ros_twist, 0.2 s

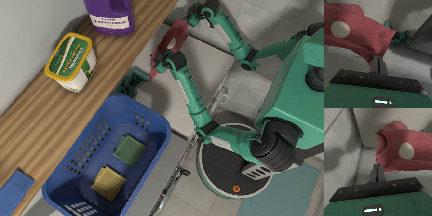R 669 -293 288, 62 -2 -78, -14 98 -14, 2. L 675 1 290, 63 -19 -75, 8 98 -18, 3. Base. Camera 293 577 1403, 19 -31 -93, -87 -49 -2

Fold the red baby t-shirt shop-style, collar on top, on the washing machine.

right_twist: {linear: {x: -0.050, y: 0.002, z: -0.052}, angular: {x: 0.00, y: 0.07, z: 0.00}}
right_gripper: {position: 0.000}
left_twist: {linear: {x: -0.050, y: 0.001, z: -0.051}, angular: {x: -0.04, y: 0.06, z: 0.00}}
left_gripper: {position: 0.000}
cmd_vel: {linear: {x: 0.000, y: 0.000}, angular: {z: 0.00}}
